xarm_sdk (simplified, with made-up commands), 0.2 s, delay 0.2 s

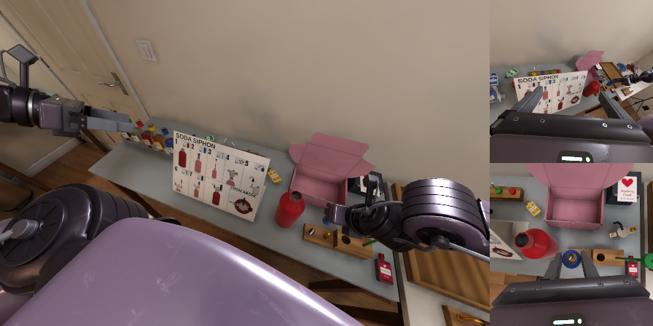R 413 -108 240, 43 14 -89, 30 -95 0, 36. L 252 442 474, 71 -46 -53, -33 -88 33, 110. Base. Camera 118 39 720, 54 30 -79, 49 -87 0
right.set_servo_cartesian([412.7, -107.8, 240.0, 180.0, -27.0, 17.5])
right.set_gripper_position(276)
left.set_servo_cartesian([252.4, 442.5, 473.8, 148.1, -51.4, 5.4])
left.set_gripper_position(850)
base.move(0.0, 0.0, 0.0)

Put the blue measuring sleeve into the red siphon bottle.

right.set_servo_cartesian([396.9, -34.7, 293.7, 180.2, -26.8, 36.5])
right.set_gripper_position(226)
left.set_servo_cartesian([252.2, 442.6, 474.8, 148.1, -51.5, 5.3])
